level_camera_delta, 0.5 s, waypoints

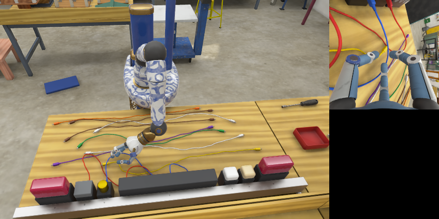R -203 911 568, -78 57 -26, -54 -40 74, 29, tips 0 -22 146, 19 11 146, -20 12 147. Base. Camera 962, 2 72 70, 100 -2 0

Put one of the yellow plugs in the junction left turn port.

R467511493500501500501t500499500i500500500m501500500 B500500500
